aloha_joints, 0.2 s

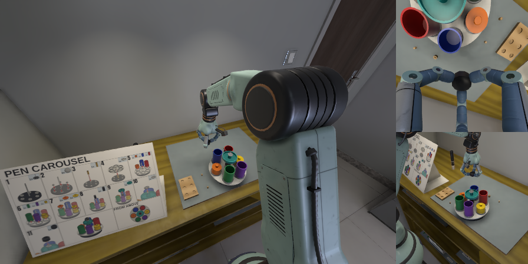R joints 7 18 93 2 60 -94, 498 -56 174, 3 1 -100, 7 100 1, 27, tips 0 -22 132, 19 11 131, -18 10 131. Torso joints 293. Base. Camera 50 177 649, 72 -30 -62, -38 -93 0
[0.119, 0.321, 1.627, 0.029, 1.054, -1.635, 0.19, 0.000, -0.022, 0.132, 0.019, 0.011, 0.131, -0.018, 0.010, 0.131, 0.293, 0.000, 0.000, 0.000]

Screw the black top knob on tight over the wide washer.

[0.199, 0.228, 1.728, 0.034, 1.058, -1.726, 0.09, 0.000, -0.005, 0.119, -0.005, -0.002, 0.111, 0.005, -0.003, 0.112, 0.293, 0.000, 0.000, 0.000]
